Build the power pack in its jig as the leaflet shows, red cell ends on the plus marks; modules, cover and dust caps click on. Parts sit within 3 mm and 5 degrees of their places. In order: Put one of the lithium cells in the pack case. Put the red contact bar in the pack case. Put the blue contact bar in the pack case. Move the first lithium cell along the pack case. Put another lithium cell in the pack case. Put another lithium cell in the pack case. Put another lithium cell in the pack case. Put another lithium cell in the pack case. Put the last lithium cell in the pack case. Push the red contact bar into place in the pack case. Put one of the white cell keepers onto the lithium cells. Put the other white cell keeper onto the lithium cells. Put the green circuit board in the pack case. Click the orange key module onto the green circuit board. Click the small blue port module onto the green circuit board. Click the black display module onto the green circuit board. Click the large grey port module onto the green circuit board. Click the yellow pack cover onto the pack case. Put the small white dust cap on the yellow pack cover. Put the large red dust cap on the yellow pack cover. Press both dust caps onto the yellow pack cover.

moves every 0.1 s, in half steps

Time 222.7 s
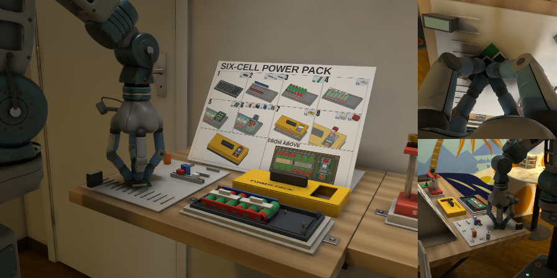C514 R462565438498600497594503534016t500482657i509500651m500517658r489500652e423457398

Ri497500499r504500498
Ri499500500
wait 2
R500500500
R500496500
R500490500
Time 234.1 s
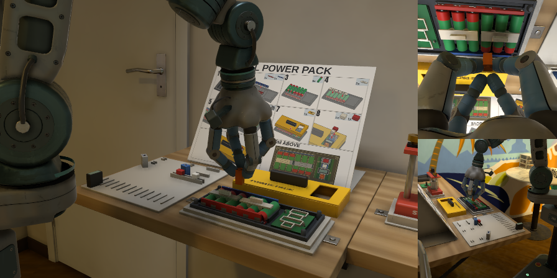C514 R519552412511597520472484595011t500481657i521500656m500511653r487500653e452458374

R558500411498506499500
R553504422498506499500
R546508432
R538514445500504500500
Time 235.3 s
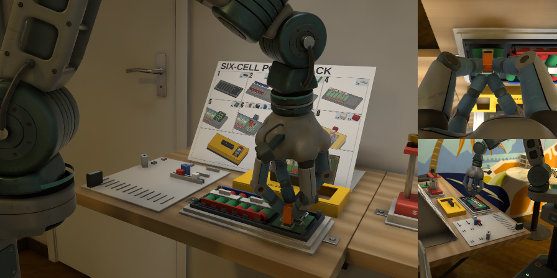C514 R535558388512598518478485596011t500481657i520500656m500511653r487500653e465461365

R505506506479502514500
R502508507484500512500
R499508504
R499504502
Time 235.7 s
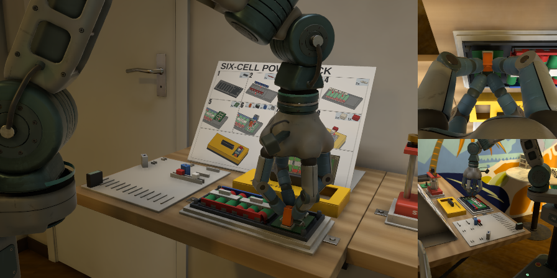C514 R536560388505599509479492597011t500481657i520500656m500511653r487500653e469463370

R503502505
R502500501508500494500
R497498495514500490500
R496500493516500490500
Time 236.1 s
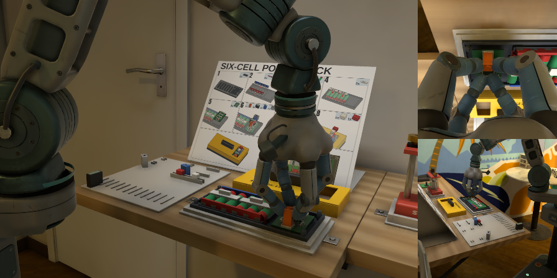C514 R536560388510598515478488597011t500481657i520500656m500511653r487500653e468462368

R497502497511500493500
R497502497i489501495
R499500498502500499500i489501495
R500502500502500501500i489501495
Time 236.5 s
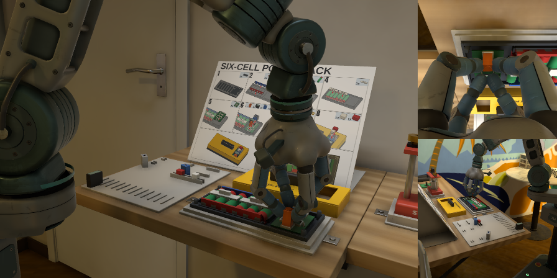C514 R535560388512598519478484596011t500481657i520500656m500511653r487500653e466461366

Ri489501495
Rt500508496i485501492m500494497r505500497
R500500500t500519489i471501481m500480487r519500487
Rt500529481i458501466m500468473r532500474
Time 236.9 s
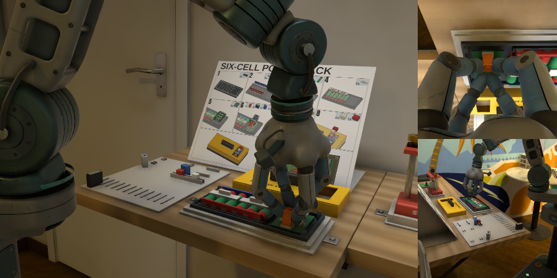C514 R535560388512597519478484596006t500482656i519500656m500508651r490500651e466461366

Rt500529481i457501465m500469473r532500474
R500502500i457501465r531500474
R500510500i457501465
R498518499i458501465
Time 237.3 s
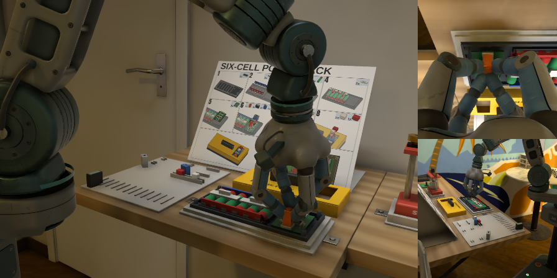C514 R535561388512597519478484596004t500483655i519500655m500506650r490500651e466461366

R498522499
R500526500
R500524500t500528481i458500467
R500522500
R500514500
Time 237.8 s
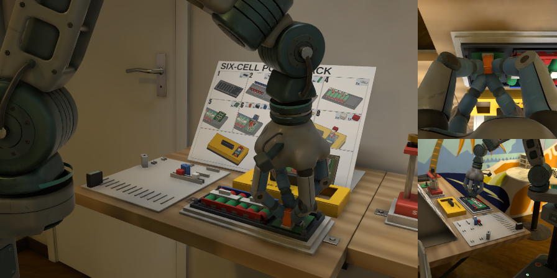C514 R535561388512597519478484596004t500484655i519500655m500506650r490500651e467461366

R500506500
R498504499
hold
hold
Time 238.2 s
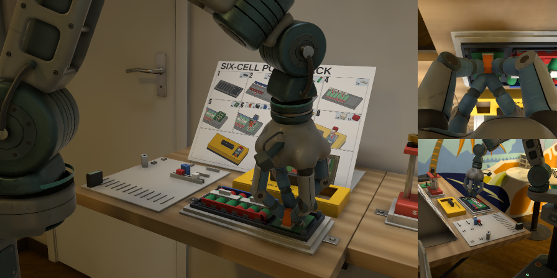C514 R535561388512598519478484596004t500483655i519500655m500506650r490500651e466461366

R500502500
R500498500
hold
R500496500
hold
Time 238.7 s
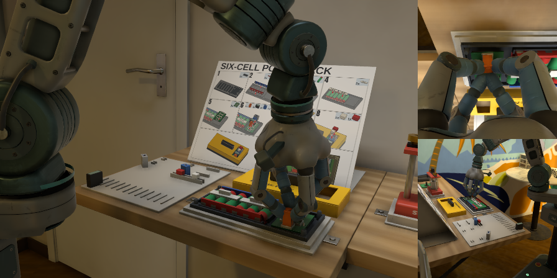C514 R535561388512598519478484596003t500484655i519500655m500506650r490500651e466461365

hold
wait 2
R500502500t500521487i466500476m500477482r524500482
R499502502t500508497i487500494m500492495r509500495
R501502502t500499500i501500500m500501500r499500500
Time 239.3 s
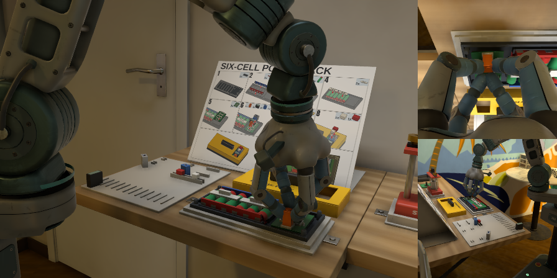C514 R535561388512597519478484596006t500482656i520500656m500508651r489500652e466461366

R501500502t500497500i503500500m500503500r498500500
R501500502t500501499i499500499m500499499r501500499
R501498502t500500499i500500499m500500499r500500499
R501496502t500495500i505500500m500508501r494500501
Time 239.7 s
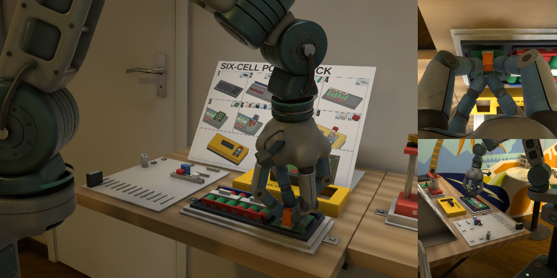C514 R536560388512597519478484596011t500480656i523500656m500510651r486500652e467461366

Rt500491501i509500501m500514504r489500503
Rt500490501i510500501m500515504r487500504
Rt500494501i504500501m500512504r489500504
Rt500498501i500500501m500508503
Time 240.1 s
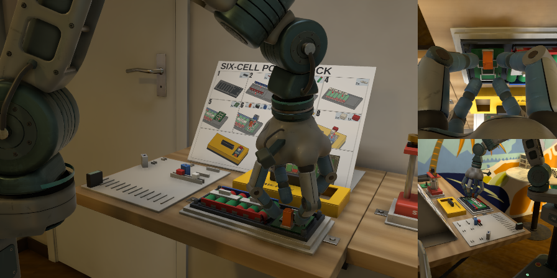C514 R536560389512597519478484596037t500469657i532500657m500526656r473500656e466461366

Rm500505502r496500502
hold
Rr498500500
Rm500501500r499500500
R499496502
R499476504
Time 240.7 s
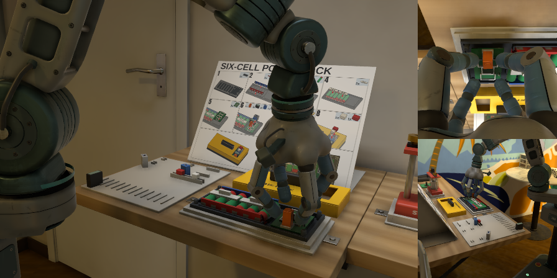C514 R536560389512597519478484596041t500470657i530500658m500530657r470500657e466461366

R493456510500502500500t500498500i502500500m500502500r498500500
R474456538500506500500
R453470571500510500500e451486525
R436486595500514500500
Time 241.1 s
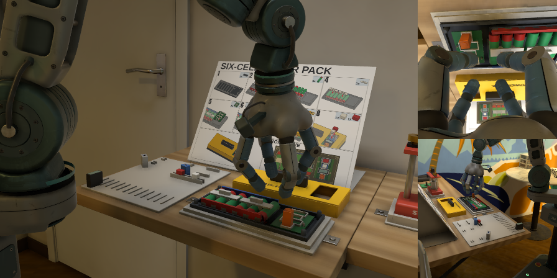C514 R529552399513597518483484597045t500468657i532500658m500532657r468500657e459459369

R429496602500516500500
R428500608500514500500
R428502608500514500500
R428500606501516498500
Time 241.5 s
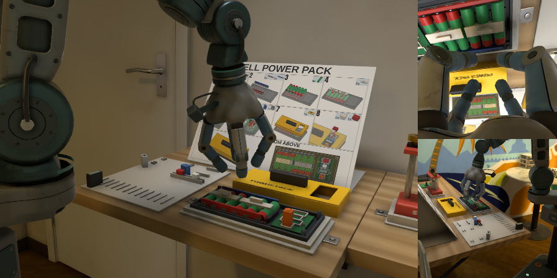C514 R513552421516597517495484599045t500468657i532500658m500532657r468500657e447457378

R428500606501516498500
R430500606502514501500
R432500601502514501500
R439502590500512500500
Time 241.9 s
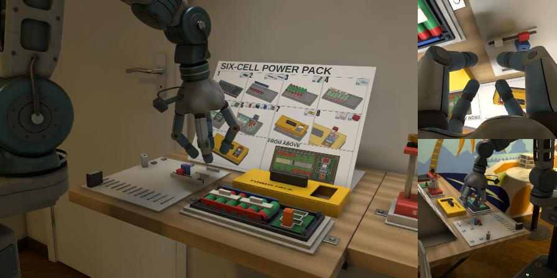C514 R499552443518597516505483598045t500468657i532500658m500532657r468500657e440457387

R448506576501510498500
R464516556501506498500
R477524533500504500500
R489518515
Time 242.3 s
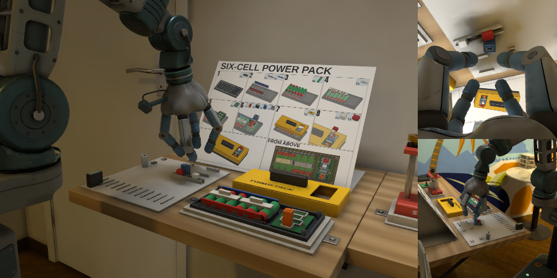C514 R492555453519597515510483598045t500468657i532500658m500532657r468500657e437458395

hold
hold
hold
R500518500500498500500
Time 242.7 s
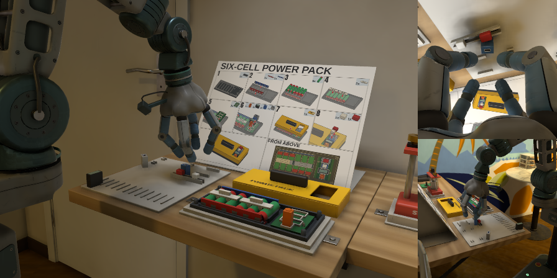C514 R492556454519597515510483598045t500468657i532500658m500532657r468500657e437458396

R498534499500496500500
R498534499
R499526498t500504500i496500500m500496500r504500500
R497516497t500503499i495500498m500496499r505500499
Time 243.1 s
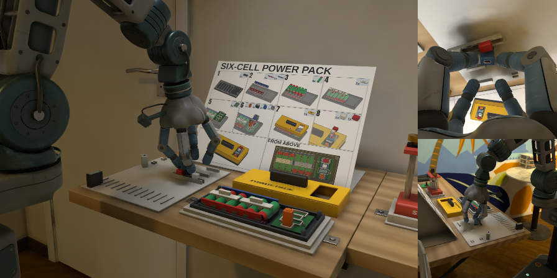C514 R491562453519597515508483598041t500470657i531500658m500530657r470500657e440459398

R497506497t500504500i495500500m500496500r504500500
R495500496t500504500i495500500m500496500r504500500
R495500496r504500501
Ri498500499r503500499
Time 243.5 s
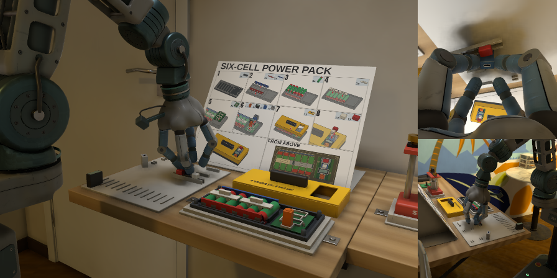C514 R490563453519597515508483598033t500473657i526500657m500526657r474500657e439458398

Rt500503498i494500497m500494497r506500497
Rt500506497i489500495m500490496r510500495
Rt500506497m500491496r509500496
Rt500506498m500494498
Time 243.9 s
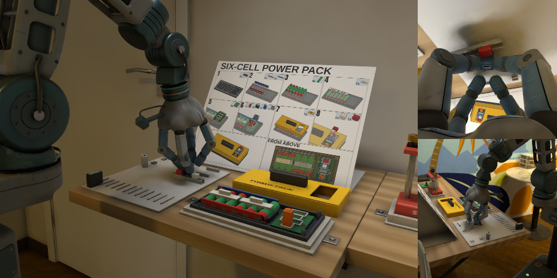C514 R490563453519597515508483598023t500475656i523500656m500517653r484500653e439458398

hold
hold
R500484500
R503468497
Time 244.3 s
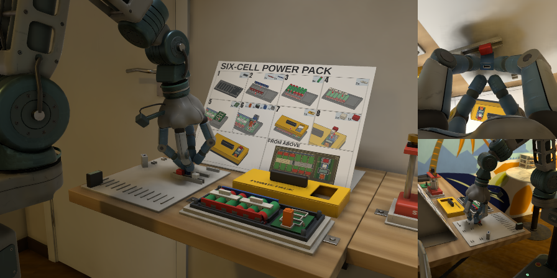C514 R490561453519597515508483598021t500475656i523500656m500515653r485500653e439458397

R513460483500496500500
R529462467500494500500
R547476447500490500500
R560492433500488500500
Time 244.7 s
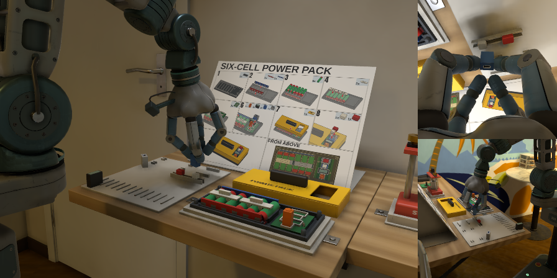C514 R496554446519597516504483598021t500475656i523500656m500515653r485500652e439457391

R569500423499488502500
R572500420498488501500
R571500417498486499500
R571500419500486500500
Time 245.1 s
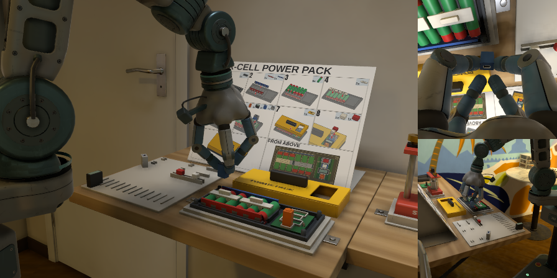C514 R513554427516597517493484598021t500475656i523500656m500515653r485500652e447458384

R573498418500486500500
R573500418500486500500
R567500422499488498500
R562500427499490498500
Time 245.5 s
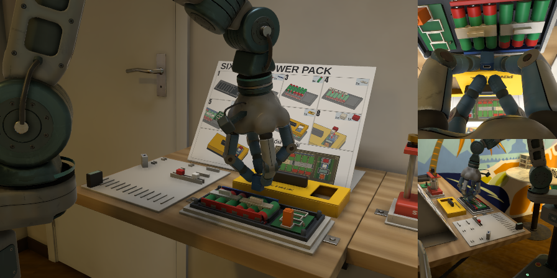C514 R528554411515597518483485597021t500475656i523500656m500515653r485500652e456459376

R555500435500490500500
R551502442500490500500
R544506453501492498500
R532510464500494500500
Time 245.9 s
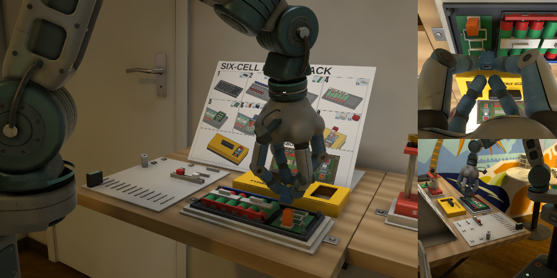C514 R538555399514597519477485596021t500475656i523500656m500515653r485500652e465461371

R522516475500496500500
R512520487
R504514493
hold
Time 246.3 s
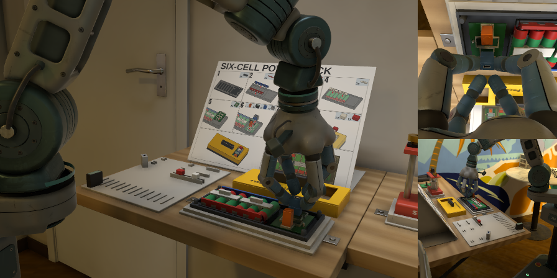C514 R540558396513597519475485596021t500475656i523500656m500515653r485500652e469463369

R500500500
hold
Rt500506498i492499497
hold
R501502502493500504500i492499497
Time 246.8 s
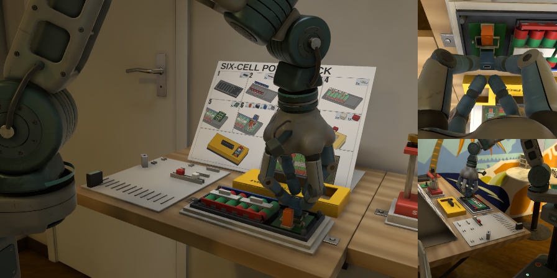C514 R540558396513597519476485596020t500476656i524500656m500515653r485500652e469462369

R505506504477500514500i491499497
R504508507474500515500i491499497
R500508506i491499496
R499506502i491499496
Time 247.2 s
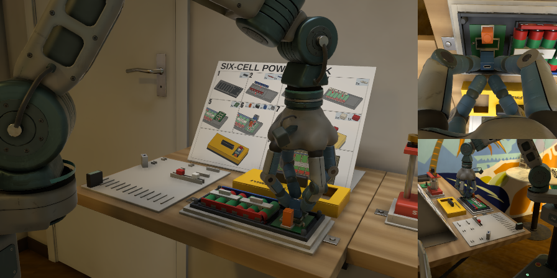C514 R540560397506600506477495597020t500476656i524500657m500515653r485500652e473465375

R501504502i491499496
R503502505502498499500i491499496
R498498499511498493500i491499496
R496498493516500490500i491499496
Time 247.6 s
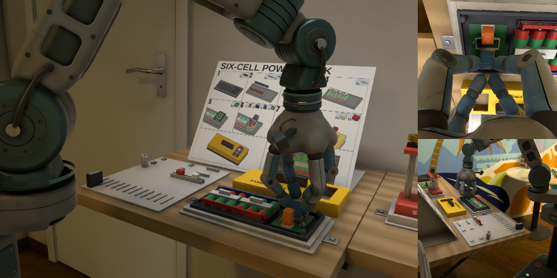C514 R541560397509599511475491597020t500475656i523500656m500515653r485500652e473465374

R496500493515500492500i491499496
R497502497509500497500i491499496
Ri491499496
Ri492499496
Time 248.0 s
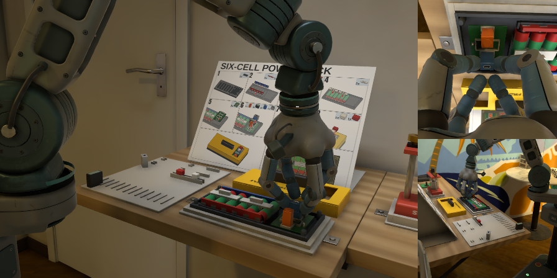C514 R540560397512598516475487596020t500475656i523500656m500515653r485500652e471463371

Ri492498496
Ri492498497
Rt500514493i480499490m500489493r512500494
Rt500525486i465499478m500474482r526500482
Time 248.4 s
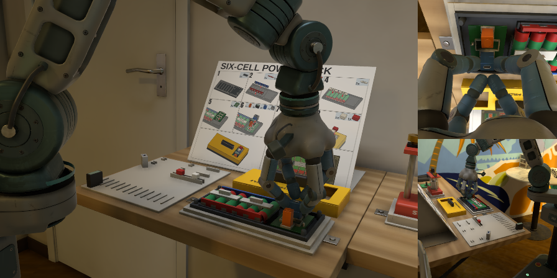C514 R540560397511598516475487596017t500476656i523500656m500513652r488500651e471463371

Rt500530481i457499468m500469475r531500475
Ri457499467r527500477
R501506498i457499467m500473478
R501516498501502498500t500527483i457499467
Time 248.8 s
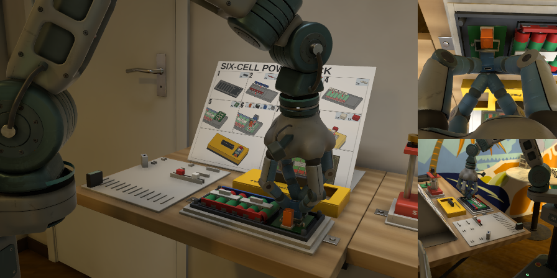C514 R540561397512598517475487596011t500479654i523500656m500509650r492500649e471464371

R499520498i457499467
R500522500500502500500
R500524500
hold
R500516500
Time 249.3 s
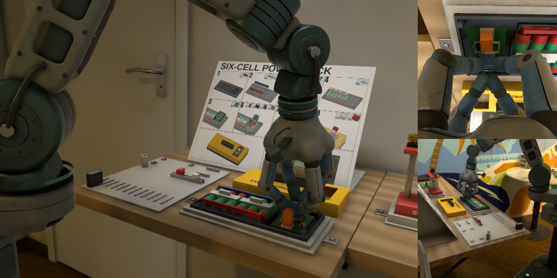C514 R540562396513598516476487596011t500479654i522500656m500509650r492500649e471464371

R500502500
R500494500
R500492500
R500492500
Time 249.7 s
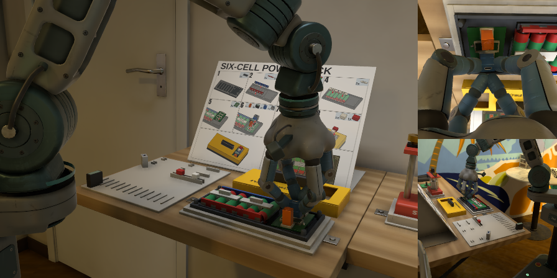C514 R540561396512598516477487596011t500479654i523500656m500509650r492500649e470463371

hold
Ri456500466
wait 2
R500502500
R500506500t500520488i465500476m500479484r520500484
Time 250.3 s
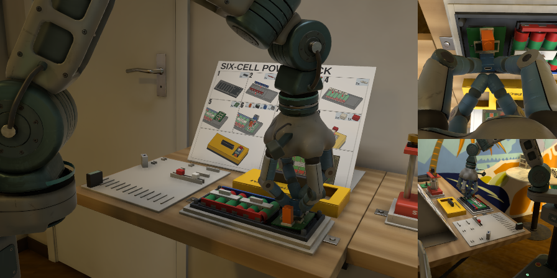C514 R540560396512598517477487596011t500479654i523500656m500509650r492500649e470463370

Rt500507497i487500494m500492495r507500495
R501502502t500499500i501500500m500501500r499500500
R501500504t500498500i503500500m500502500r498500500
R501498504t500501499i500500499m500500499r500500499
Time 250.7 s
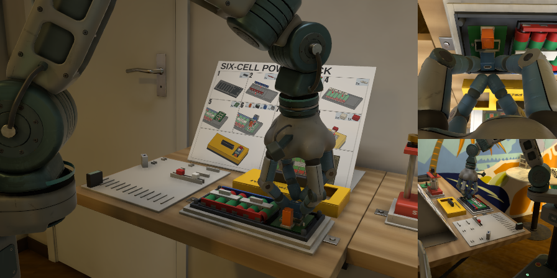C514 R540561397512598517477487596017t500475655i526500656m500512651r489500650e471463371

R501498502t500500499i501500499m500501499r499500499
R501498502t500495500i506500500m500508501r492500501
R501498502t500490502i508500501m500515505r484500505
Rt500489503i507500501m500516506r483500506
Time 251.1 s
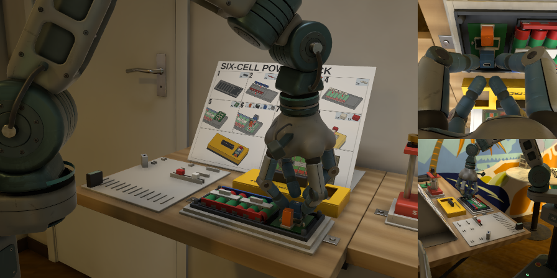C514 R541560397512598517477487596030t500470655i531500656m500519652r482500652e471464371

Rt500495502m500513505r486500505
Rt500500501m500509503r491500503
Rr494500502
Rm500503501
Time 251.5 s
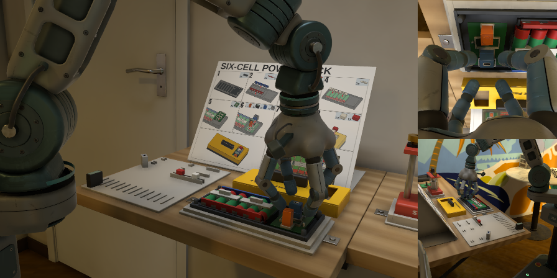C514 R541560397512598517477487596047t500465657i535500657m500532657r468500657e471464371

Rm500502500
Rt500499500
R500496500m500501500r499500500
R498478501
R489458503500496500500t500494500i506500500m500506500r494500500
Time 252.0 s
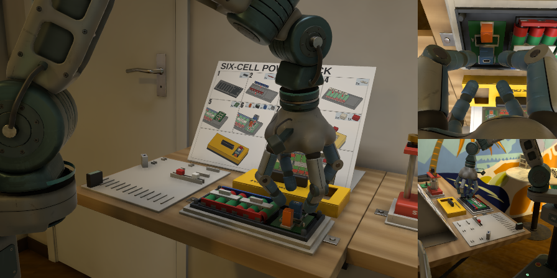C514 R540557397512598517476487596050t500465657i535500657m500534657r465500657e470463371

R458460514502482501500r494500500
R427474528504468499500
R402488539504460499500
R391496542504456499500
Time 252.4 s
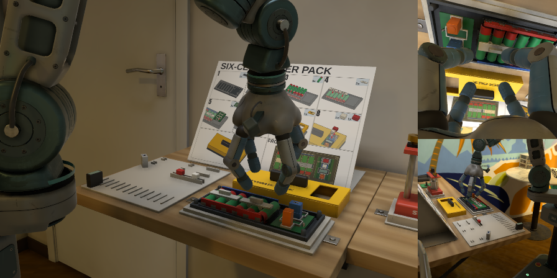C514 R524552404509597522454485588061t500459657i540500657m500540657r460500657e458459370

R387500543506454500500
R387500541506452502500
R389500542506454502500
R389500544506454502500
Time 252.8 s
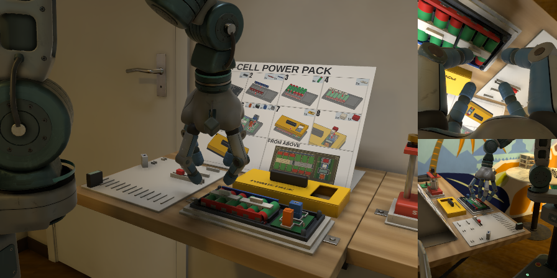C514 R500552413501596527428482567061t500459657i541500657m500540657r460500657e444456368

R387500543505452504500
R387500543505452504500
R389500544505454504500e465504485
R389500544505454504500
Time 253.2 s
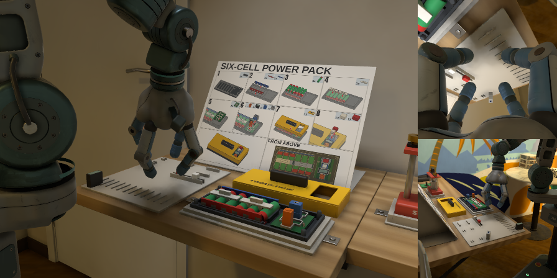C514 R478552421492595529412479542061t500459657i541500657m500540657r460500657e433457365

R389500542505452504500
R389500544505452506500
R390500544505454506500
R395500541505456506500
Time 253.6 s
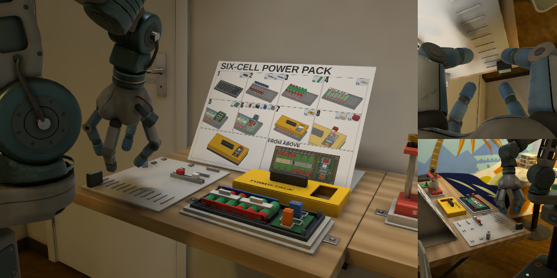C514 R452552431478594527403476505061t500459657i541500657m500540657r460500657e429458364

R407502537503462505500
R422504531503468505500
R443508522503476503500
R460512515501482502500e517496512
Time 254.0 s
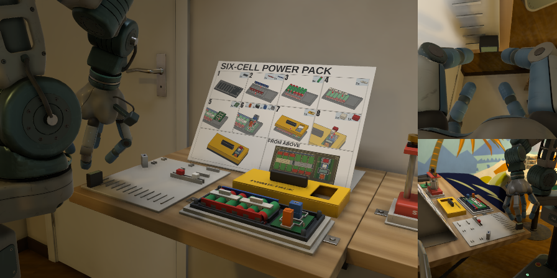C514 R436553436471593523405474483061t500459657i541500657m500540657r460500657e428458367

R479508508e519498506
Re508498502
R500500500502500501500
hold
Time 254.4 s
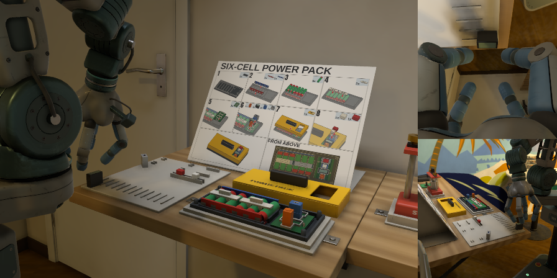C514 R435554437470593522406474481061t500459657i541500657m500540657r460500657e431457368

hold
R500516500
R500532500e528498511
R500534500e536496511
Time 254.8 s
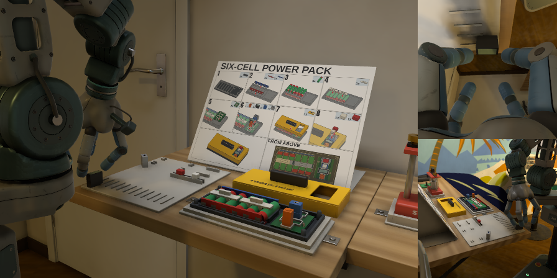C514 R435559437469593522406473481061t500459657i541500657m500540657r460500657e433457370

R502526499t500504500i496500500m500497500r504500500e529498507
R502514499t500503499i496500499m500496499r505500499e518500503
R505506497t500504500i497500500m500496500r504500500e511500497
R506502495t500504500i496500500m500496500r505500500e509500497
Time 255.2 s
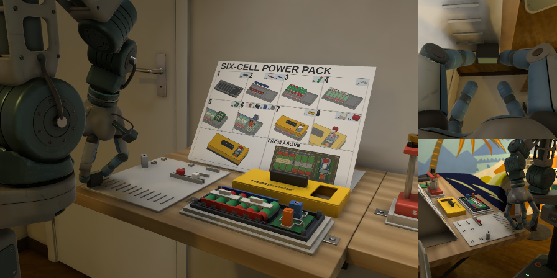C514 R435562437469593522406473481054t500463657i537500657m500536657r464500657e438456371

R505502497i497500501m500497501e509500497
R502502499t500503500i497500500m500497500
Rt500501500
Rt500504499i494500498m500494498r506500498
